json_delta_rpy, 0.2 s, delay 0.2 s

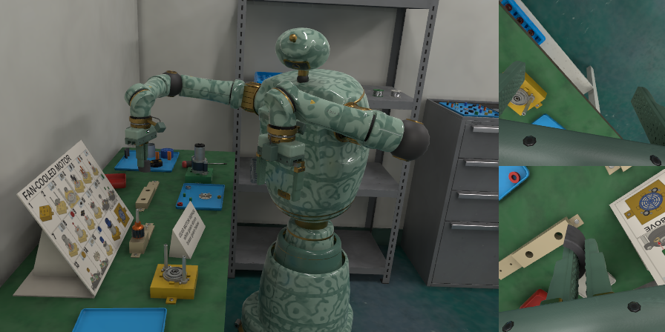R 550 -265 183, -1 0 -100, 87 50 -1, 9. L 481 286 269, 0 0 -100, 0 100 0, 110. Base. Camera 1190 988 672, -62 -71 -33, -76 65 5

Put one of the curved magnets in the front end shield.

{"right": {"grip": 0.05}, "base": {"forward": 10.0, "left": 53.6, "turn_left": 5.6}}
